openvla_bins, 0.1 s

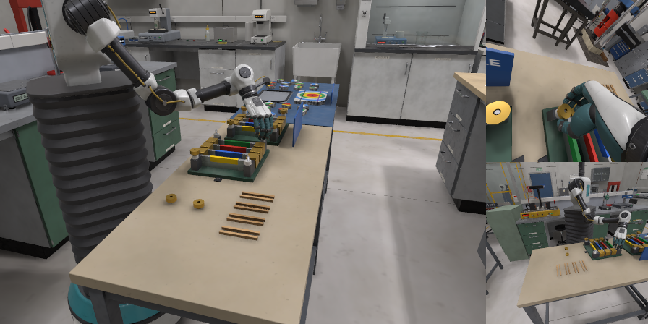R 71 -104 1260, 1 90 43, 57 35 -75, 33, tips 15 22 124, 21 71 125, 4 70 125, -12 68 121, -28 70 109. Base. Camera 1381, -1 -90 -43

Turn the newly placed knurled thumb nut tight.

128 128 128 128 91 112 90 128 128 128 128 128 128 128 128 128 128 128 128 128 128 128 128 128 128
